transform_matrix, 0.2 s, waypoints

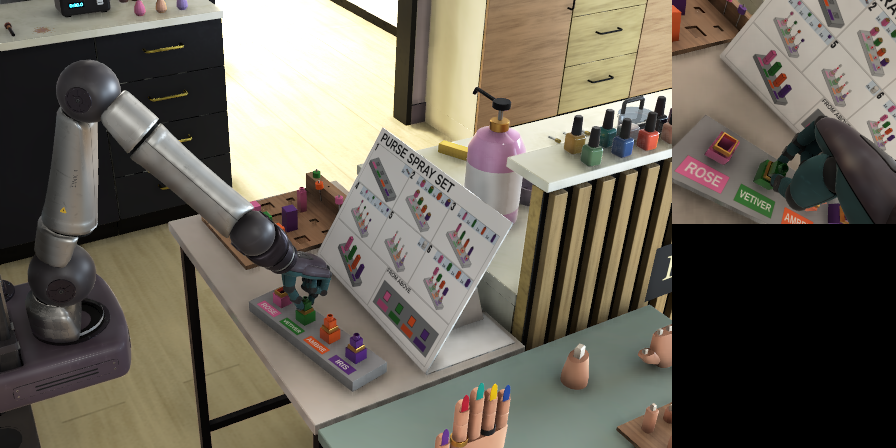R 471 -138 69, 3 0 -100, 98 21 3, 3, tips 15 35 123, 16 59 125, 7 45 62, -11 43 56, -22 41 51. Base. Camera -84 -1344 1033, 39 76 -51, 89 -45 1
matrix: -0.205 0.978 0.028 0.471 0.979 0.206 -0.003 -0.138 -0.009 0.027 -1.000 0.069; gripper: 0.003; thumb: 0.015 0.035 0.123; index: 0.016 0.059 0.125; middle: 0.007 0.045 0.062; ring: -0.011 0.043 0.056; little: -0.022 0.041 0.051
base: 0.000 0.000 0.000

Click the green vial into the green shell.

matrix: -0.205 0.978 0.025 0.472 0.979 0.205 -0.003 -0.138 -0.008 0.024 -1.000 0.075; gripper: 0.000; thumb: 0.020 0.068 0.106; index: 0.023 0.025 0.106; little: -0.021 0.041 0.051
